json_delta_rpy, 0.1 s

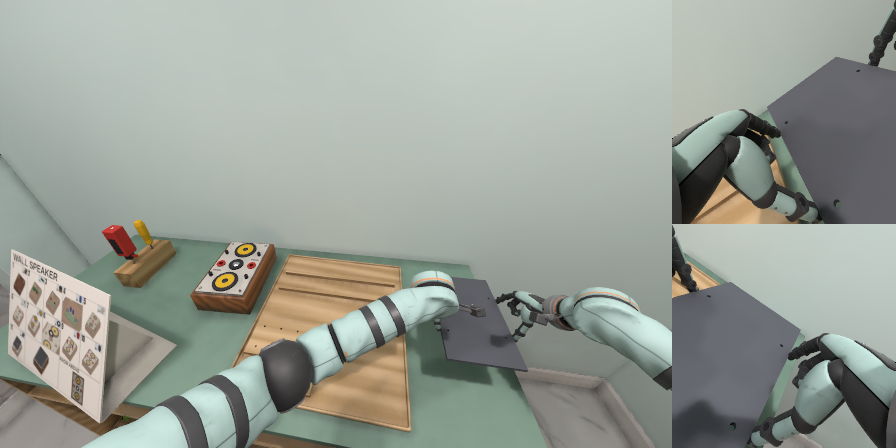R 539 -337 140, 2 25 -97, 100 -3 1, 60, tips 10 -8 102, 13 91 103, 5 36 62. L 543 -174 139, 1 -25 -97, -100 1 -1, 59, tips 11 9 102, 13 -89 104, 5 -36 63. Base. Head 9 29. Camera 134 10 660, 82 13 -56, 15 -99 -2

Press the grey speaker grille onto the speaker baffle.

{"right": {"position": {"x": -0.3, "y": -0.9, "z": -0.2}, "grip": 0.70, "thumb": {"thumb_x": -1.7, "thumb_y": 0.1, "thumb_z": -0.6}}, "left": {"position": {"x": -0.2, "y": -0.9, "z": 0.0}, "grip": 0.69, "thumb": {"thumb_x": 1.5, "thumb_y": 0.9, "thumb_z": -0.3}}, "base": {"forward": 1.2, "left": 8.0, "turn_left": 0.0}}
